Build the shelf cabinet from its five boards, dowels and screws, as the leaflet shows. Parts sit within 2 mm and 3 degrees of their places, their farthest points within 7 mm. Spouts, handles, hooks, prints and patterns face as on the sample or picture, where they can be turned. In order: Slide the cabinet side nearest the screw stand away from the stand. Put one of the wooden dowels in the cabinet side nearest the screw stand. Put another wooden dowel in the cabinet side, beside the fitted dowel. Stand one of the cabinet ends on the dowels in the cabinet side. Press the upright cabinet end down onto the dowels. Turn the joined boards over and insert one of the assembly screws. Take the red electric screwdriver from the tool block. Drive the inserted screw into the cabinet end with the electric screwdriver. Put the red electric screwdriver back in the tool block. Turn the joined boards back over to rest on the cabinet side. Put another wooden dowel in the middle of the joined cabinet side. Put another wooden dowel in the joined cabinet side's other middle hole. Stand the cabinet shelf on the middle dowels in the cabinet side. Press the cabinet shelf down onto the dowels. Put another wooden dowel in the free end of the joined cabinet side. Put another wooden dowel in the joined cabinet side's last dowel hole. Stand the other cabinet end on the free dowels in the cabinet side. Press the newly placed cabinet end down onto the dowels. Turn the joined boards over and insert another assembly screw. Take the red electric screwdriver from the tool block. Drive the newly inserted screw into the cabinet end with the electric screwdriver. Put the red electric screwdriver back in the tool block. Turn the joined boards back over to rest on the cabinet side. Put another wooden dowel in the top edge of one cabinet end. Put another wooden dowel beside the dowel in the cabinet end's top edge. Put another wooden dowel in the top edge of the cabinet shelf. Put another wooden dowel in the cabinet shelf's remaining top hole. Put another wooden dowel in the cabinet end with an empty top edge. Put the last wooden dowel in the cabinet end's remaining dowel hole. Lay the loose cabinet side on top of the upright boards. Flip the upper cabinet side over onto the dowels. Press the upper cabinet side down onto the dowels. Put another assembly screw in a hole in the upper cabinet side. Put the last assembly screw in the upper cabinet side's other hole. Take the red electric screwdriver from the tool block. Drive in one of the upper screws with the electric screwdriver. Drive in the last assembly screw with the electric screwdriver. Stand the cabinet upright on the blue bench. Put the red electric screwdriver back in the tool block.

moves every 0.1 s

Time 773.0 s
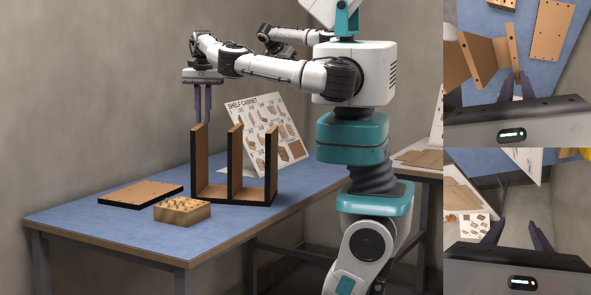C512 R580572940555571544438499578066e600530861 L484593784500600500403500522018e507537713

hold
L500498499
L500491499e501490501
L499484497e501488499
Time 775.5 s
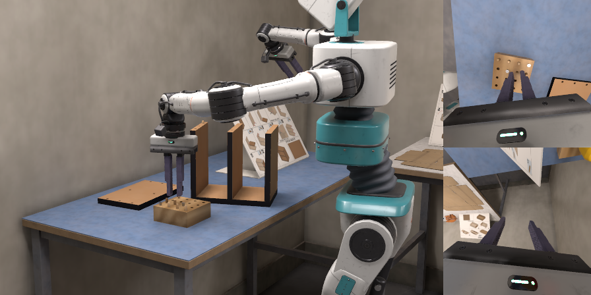C512 R580572940555571544438499578066e600530861 L465633709500600500403500523018e502557645

L500511500
L500512501
L501510501500500500482
L500506500
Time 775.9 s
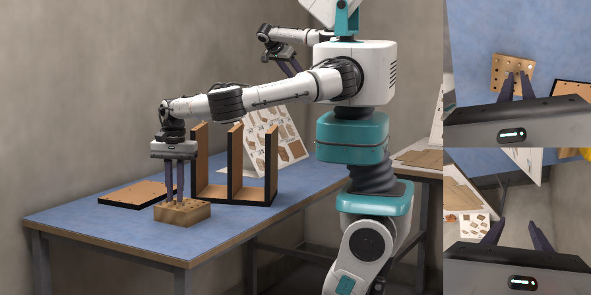C512 R580572940555571544437499578066e600530861 L465637709500600500403500523018e502557645

hold
hold
hold
hold
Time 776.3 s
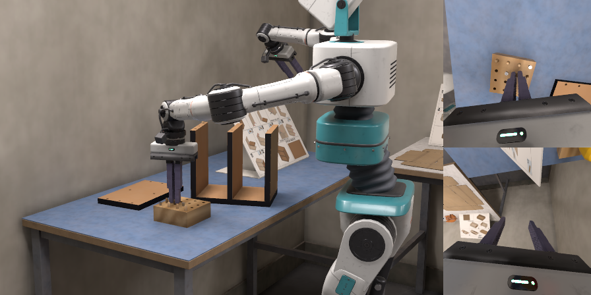C512 R580572940555571544438499578066e600530861 L465638709500600500403500523006e502558645

L500498500
L500490500
L500480501
L501471505
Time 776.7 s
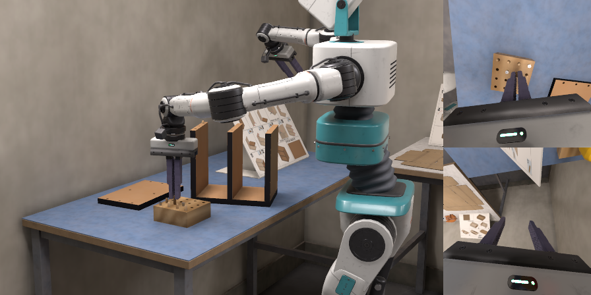C512 R580572940555571544438499578066e600530861 L465634710499600500403499523006e502556645

L503466510
L505458518
L507452524
L507449527e492477521
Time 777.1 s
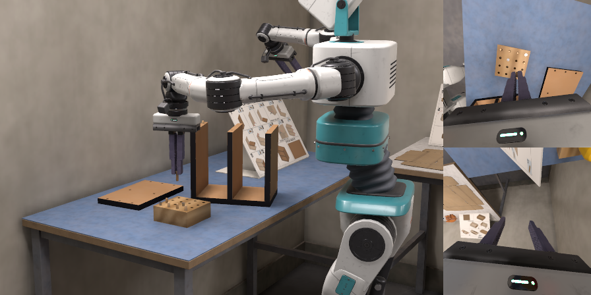C512 R580572940555571544438499578066e600530861 L467616717499600500403499523006e500550649

L507449528e493475524
L507449528e494475526
L508451529
L509455535
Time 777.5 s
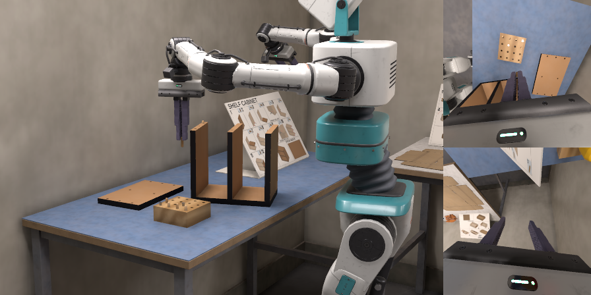C512 R580572940555571544437499578066e600530861 L470596728500600500403500523006e497539661

L511464542
L512477549
L513490552
L511498545e505493539
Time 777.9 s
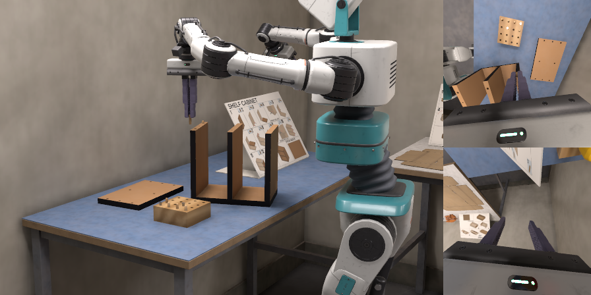C512 R580572940555571544437499578066e600530861 L476582750500600499403500523006e497533681

L509503535
L505508520
L502512509
L500509502
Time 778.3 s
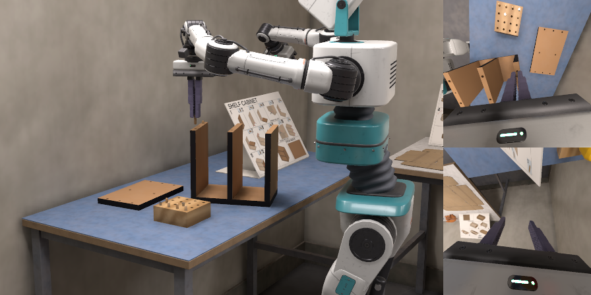C512 R580572940555571544438499578066e600530861 L478585760500600500403500523006e499533690

L500504500
hold
hold
L500504500
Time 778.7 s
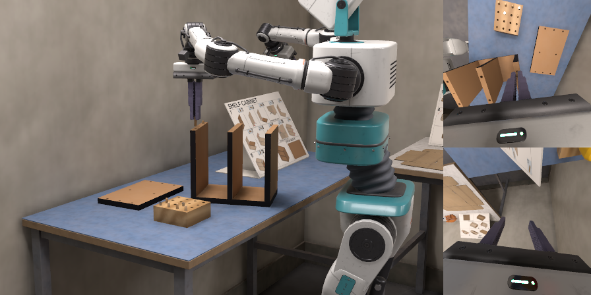C512 R580572940555571544438499578066e600530861 L478586761500600500403500523006e498533690

L500509500
L499512500
L499512500
L500513500
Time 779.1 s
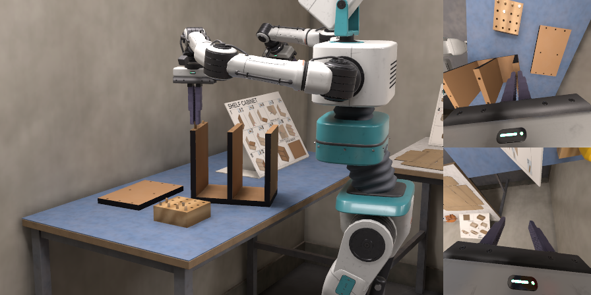C512 R580572940555571544438499578066e600530861 L478589761500600500403500523006e498536689

L500515500
L500516500
L500516500
L500514500
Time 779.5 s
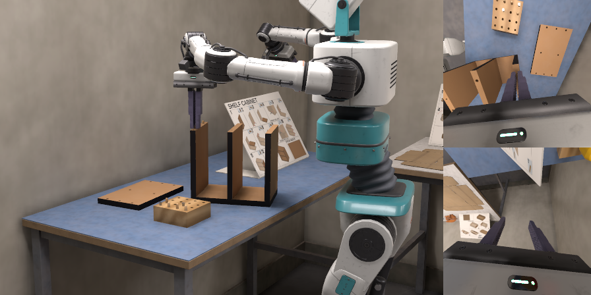C512 R580572940555571544437499578066e600530861 L478593760499600500403499523006e498537689

hold
hold
L500506500
L500500500499500499512
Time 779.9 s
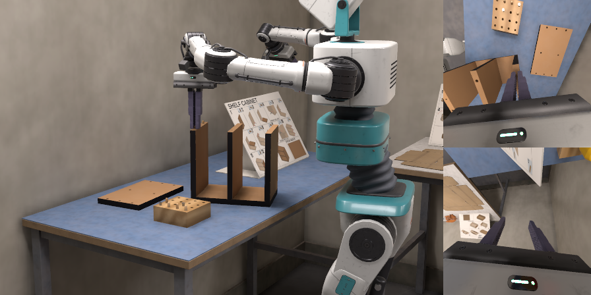C512 R580572940555571544437499578066e600530861 L478593760499600500403499523006e498538689

L500499500
hold
hold
L500498500
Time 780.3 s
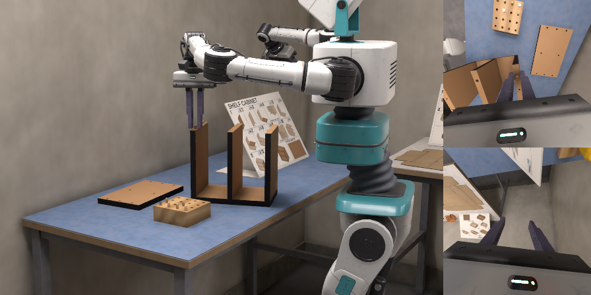C512 R580572940555571544438499578066e600530861 L478593760500600500403500523018e498537689

L500491500
L500484498
L496486490e500490491
L491494480
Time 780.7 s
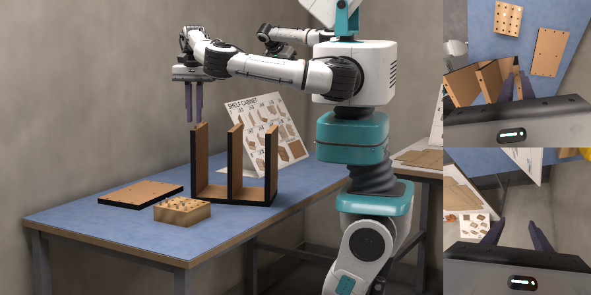C512 R580572940555571544438499578066e600530861 L477587757500600500403500523018e498534688

L487504470
L485514463
L484527462
L485539464
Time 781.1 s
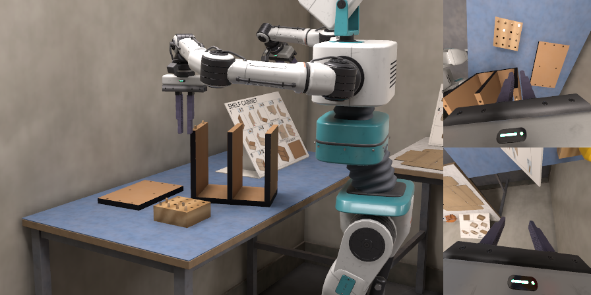C512 R580572940555571544438499578066e600530861 L470596742500600500403500523018e496539674

L486545465e501519467
L486546465500500500500
L485546465
L485545466
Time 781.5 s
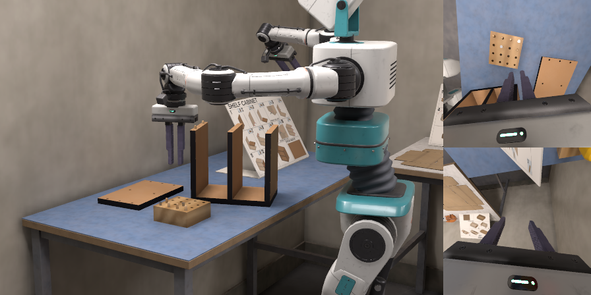C512 R580572940555571544438499578066e600530861 L464617726500600500403500523018e497548660

L486543467
L488539470
L491529477
L494518485
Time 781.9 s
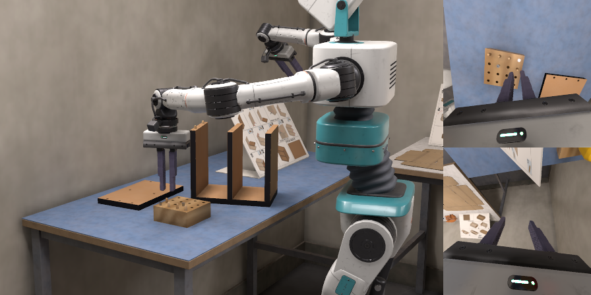C512 R580572940555571544438499578066e600530861 L459631715500600500403500523018e499555652

L497509493
L499503498
hold
hold
hold
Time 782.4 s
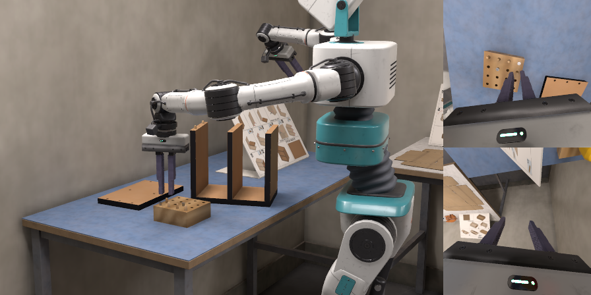C512 R580572940555571544438499578066e600530861 L458633713500600500403500523018e500556651

L500505500
L500511500
L500513500
L500510500500500500482e500502502
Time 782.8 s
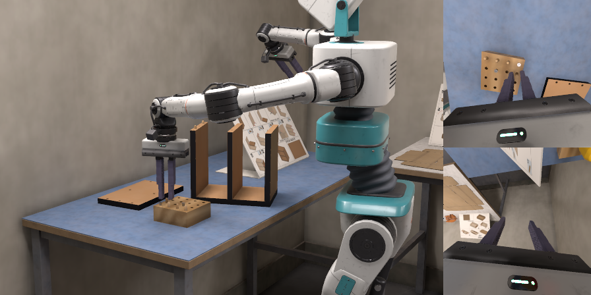C512 R580572940555571544438499578066e600530861 L458637713500600500403500523018e500558652

L501506500e500500501
Le500499500
hold
hold
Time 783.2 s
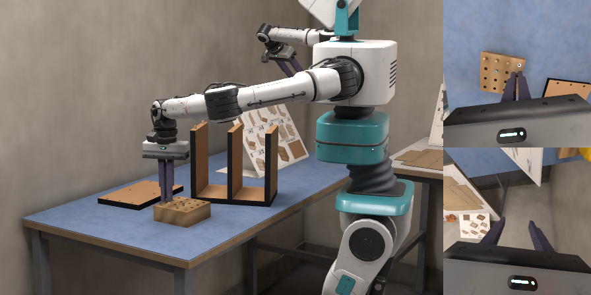C512 R580572940555571544437499578066e600530861 L458638713500600500403500523006e500558652

hold
L499498500
L499489500
L501479502
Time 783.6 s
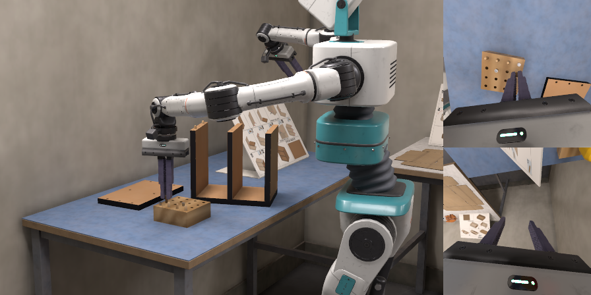C512 R580572940555571544438499578066e600530861 L458635714500600500403500523006e500557652

L506473508
L513470515
L522467525
L528464533e495483514
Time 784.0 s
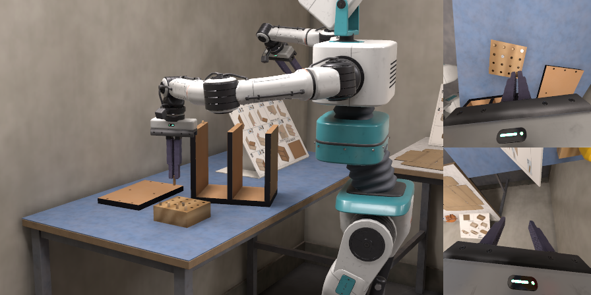C512 R580572940555571544438499578066e600530861 L466621722499600500403499523006e499552653

L532463537
L533463538
L532462538
L532462537
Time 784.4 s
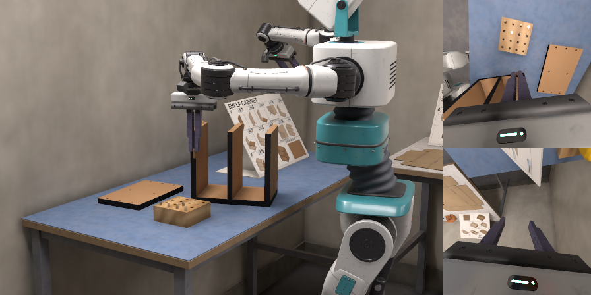C512 R580572940555571544438499578066e600530861 L480604739499600500403499523006e496545664

L532463538
L532463538e501477534
L532463539
L533466540
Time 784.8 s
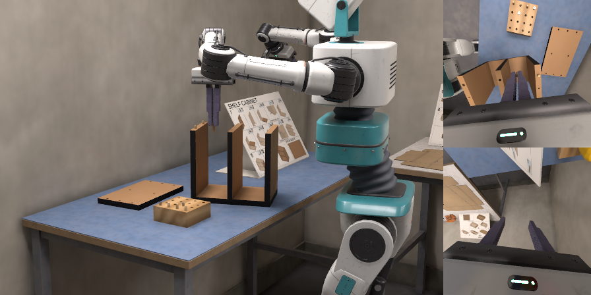C512 R580572940555571544437499578066e600530861 L493589754499600500403499523006e497535680

L536475542
L537485543
L533494538
L526501531
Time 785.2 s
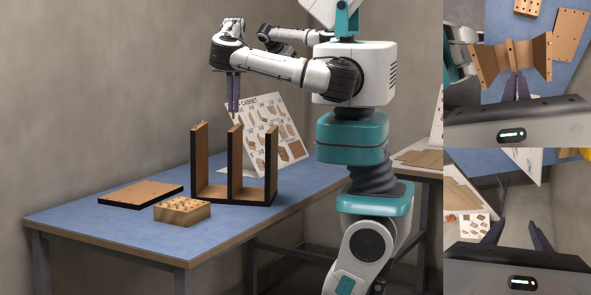C512 R580572940555571544437499578066e600530861 L508582772500600499403500523006e502530699

L515508519
L506513508e501503505
L502509502
L500503501
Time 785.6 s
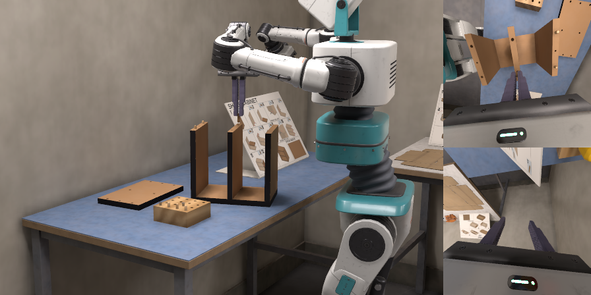C512 R580572940555571544437499578066e600530861 L513586777500600500403500523006e503531704

hold
L500500500
hold
L499504500
L499509501
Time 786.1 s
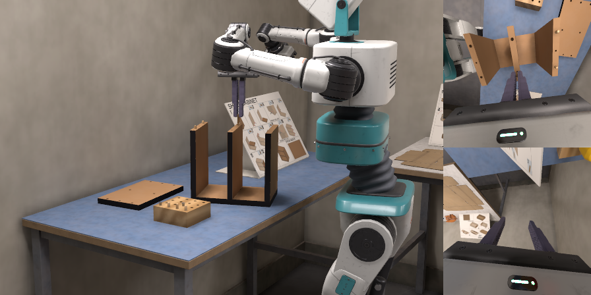C512 R580572940555571544438499578066e600530861 L513587777500600500403500523006e503532704

L499512501
L500513500
L500513500
L500515500
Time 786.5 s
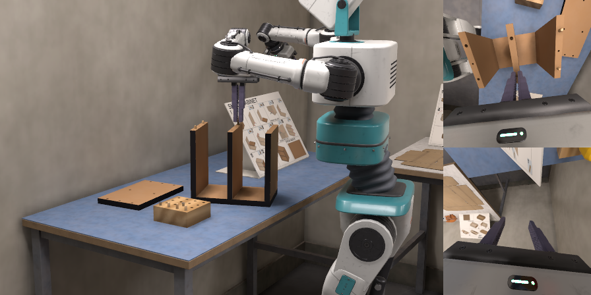C512 R580572940555571544438499578066e600530861 L513591777500600500403499523006e503534703

L500518500
L500519500
hold
L500514500
hold
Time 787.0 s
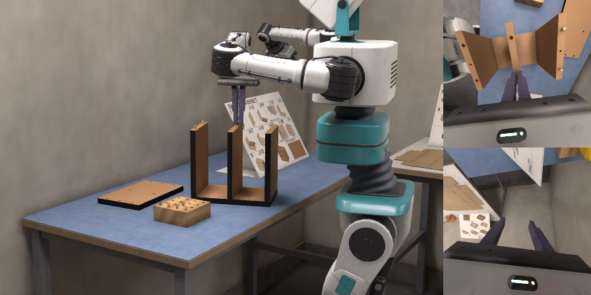C512 R580572940555571544437499578066e600530861 L513593777499600501403499523006e502536703

hold
L500506500
L500500500499500499512
L500499500
hold
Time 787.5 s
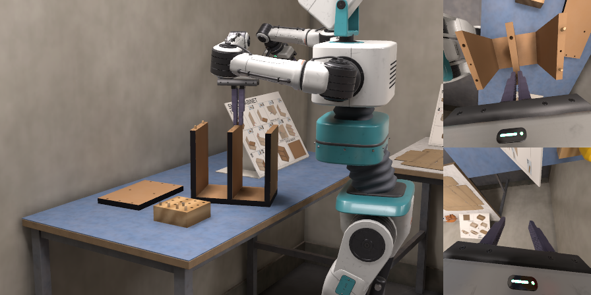C512 R580572940555571544438499578066e600530861 L512593777500600500403500523006e502536704

hold
L500499500
hold
L500498500
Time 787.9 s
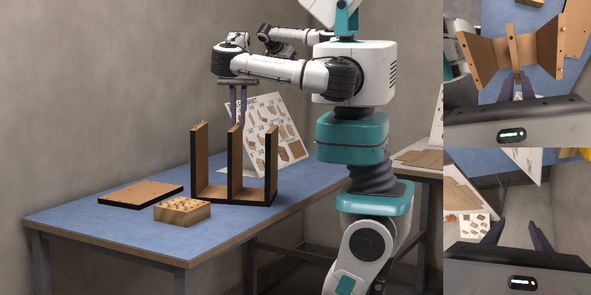C512 R580572940555571544438499578066e600530861 L513593777500600500403500523018e502536704

L500490499
L499483497
L493483488
L486487477e493492477
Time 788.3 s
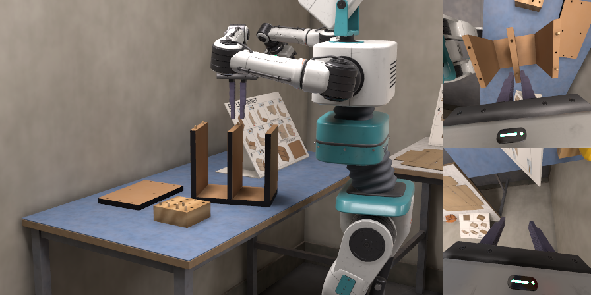C512 R580572940555571544437499578066e600530861 L512588776500600500403500523018e502533702

L479490463e490493464
L474493453
L471505450
L471519451
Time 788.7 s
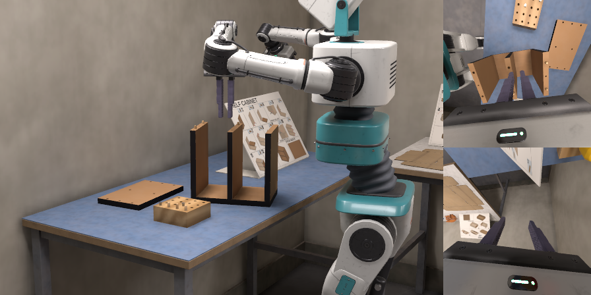C512 R580572940555571544438499578066e600530861 L500585756500600501403500523018e497533682

L473531454
L475536456
L476538457e503517457
L475538458
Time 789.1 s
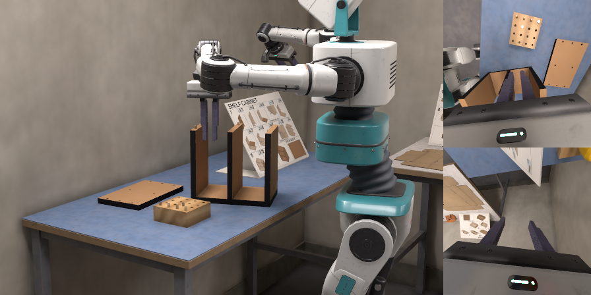C512 R580572940555571544438499578066e600530861 L489600736500600500403500523018e497542662

L475538457
L475538457
L475538457
L476538458
